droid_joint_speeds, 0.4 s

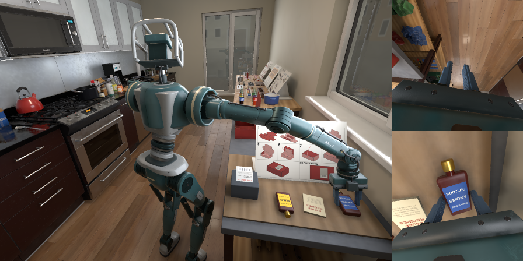R joints 88 88 -140 40 121 -52 106, 166 -820 33, -10 -20 -97, 35 -92 16, 59. L joints 96 60 -100 129 66 -79 79, 432 231 188, 40 6 -91, -13 99 0, 24. Torso joints 418. Base. Camera -630 -658 648, 74 53 -42, 57 -82 -6

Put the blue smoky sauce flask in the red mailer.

[0.25, 0.26, 0.44, 0.22, -0.73, -0.30, 0.19, 0.51, -0.01, 0.00, 0.00, 0.00, -0.01, 0.01, 0.00, 0.78, 0.003, 0.000, 0.000, 0.000]
